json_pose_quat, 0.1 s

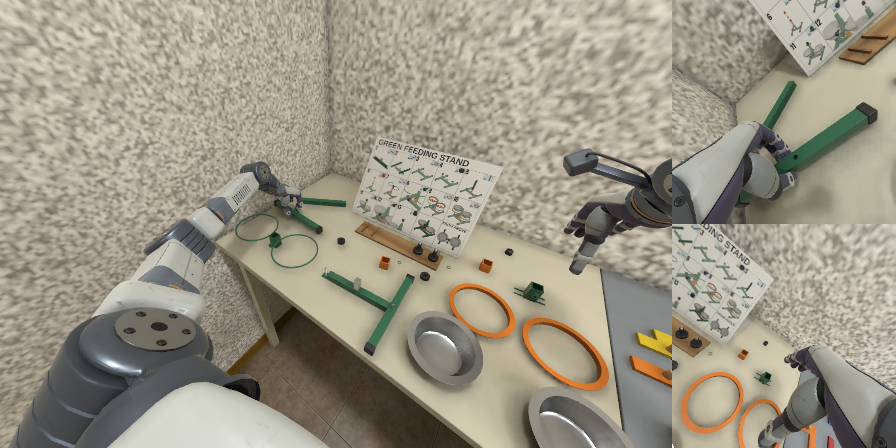R 614 -118 1117, 0 0 -100, 100 0 0, 96, tips 15 -12 123, 21 106 124, 4 106 125, -13 107 122, -28 104 102. L 603 612 883, 0 0 -100, -99 12 0, 14, tips 16 -32 124, 23 -61 125, 6 -61 125, -10 -40 59, -21 -40 54. Base. Head 36 39. Camera 119 51 1413, 62 46 -63, 59 -80 0
{"right": {"position": [0.614, -0.118, 1.117], "rotation": [0.000, -0.707, -0.707, 0.001], "gripper": 0.096, "thumb": [0.015, -0.012, 0.123], "index": [0.021, 0.106, 0.124], "middle": [0.004, 0.106, 0.125], "ring": [-0.013, 0.107, 0.122], "little": [-0.028, 0.104, 0.102]}, "left": {"position": [0.603, 0.612, 0.883], "rotation": [0.000, 0.665, -0.747, 0.003], "gripper": 0.014, "thumb": [0.016, -0.032, 0.124], "index": [0.023, -0.061, 0.125], "middle": [0.006, -0.061, 0.125], "ring": [-0.010, -0.040, 0.059], "little": [-0.021, -0.040, 0.054]}, "base": [0.000, 0.000, 0.000], "head": [0.635, 0.683]}

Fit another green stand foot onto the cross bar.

{"right": {"position": [0.614, -0.118, 1.118]}, "left": {"position": [0.602, 0.612, 0.905], "gripper": 0.000, "thumb": [0.018, -0.056, 0.114], "index": [0.022, -0.050, 0.121], "middle": [0.006, -0.048, 0.119], "ring": [-0.010, -0.040, 0.058], "little": [-0.021, -0.041, 0.052]}, "head": [0.634, 0.685]}
